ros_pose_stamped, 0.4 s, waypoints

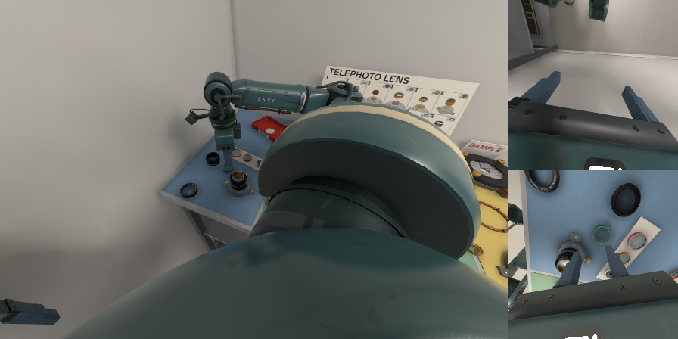R 353 -360 935, 0 0 -100, 64 -77 0, 43. L 347 152 958, 1 1 -100, 0 100 1, 110. Base. Head -58 47. Camera 72 -67 1304, 36 -58 -73, -85 -53 0
right_pose: {position: {x: 0.3534, y: -0.3597, z: 0.9354}, orientation: {x: 0.940, y: 0.340, z: 0.001, w: 0.001}}
right_gripper: {position: 0.0434}
left_pose: {position: {x: 0.3473, y: 0.1524, z: 0.9582}, orientation: {x: 0.000, y: 1.000, z: 0.005, w: 0.003}}
left_gripper: {position: 0.1100}
base: {forward: 0.0000, left: 0.0000, turn_left: 0.000}
head: {pan: -1.008, tilt: 0.821}

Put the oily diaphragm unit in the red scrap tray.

right_pose: {position: {x: 0.2966, y: -0.3293, z: 0.9378}, orientation: {x: 0.994, y: 0.113, z: -0.002, w: -0.001}}
left_pose: {position: {x: 0.3471, y: 0.1524, z: 0.9583}, orientation: {x: 0.000, y: 1.000, z: 0.005, w: 0.003}}
